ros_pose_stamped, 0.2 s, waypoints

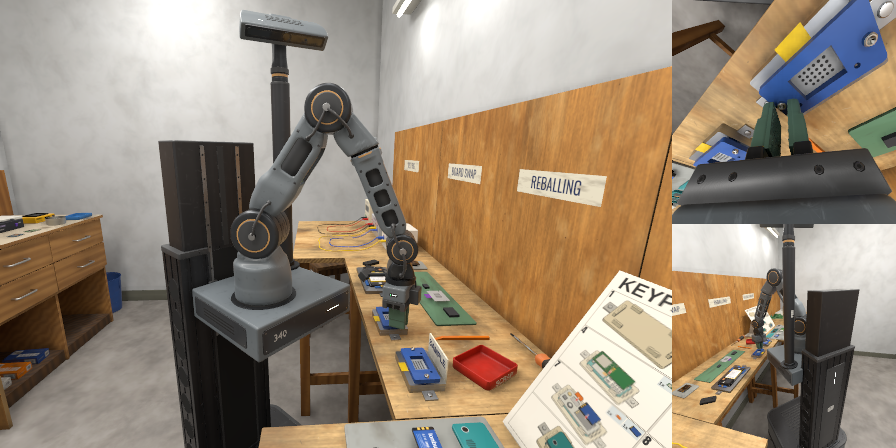R 332 192 38, 1 2 -100, -23 97 1, 12. Base. Camera 678 -439 434, -64 74 -22, 75 66 1
pose: {position: {x: 0.3319, y: 0.1921, z: 0.0381}, orientation: {x: -0.115, y: 0.993, z: 0.008, w: 0.007}}
gripper: {position: 0.0120}
base: {forward: 0.0000, left: 0.0000, turn_left: 0.000}

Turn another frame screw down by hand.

pose: {position: {x: 0.3119, y: 0.1938, z: 0.0381}, orientation: {x: -0.114, y: 0.993, z: 0.005, w: 0.009}}
base: {forward: 0.0003, left: 0.0000, turn_left: -0.003}
